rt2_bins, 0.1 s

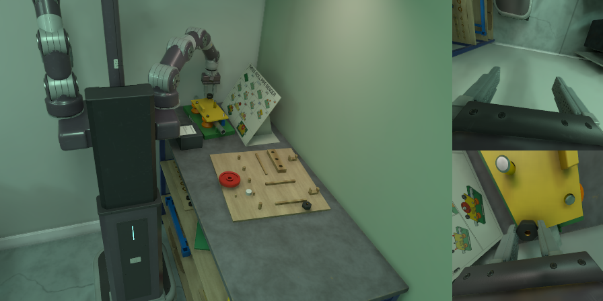R 466 -522 112, -2 1 -100, 8 100 1, 36. L 387 207 367, 0 0 -100, 0 100 0, 94. Base. Camera -1322 80 1082, 76 -31 -58, -32 -94 8

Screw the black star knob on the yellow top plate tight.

0 128 128 128 127 128 87 254 128 128 128 128 128 128 0 128 128 128
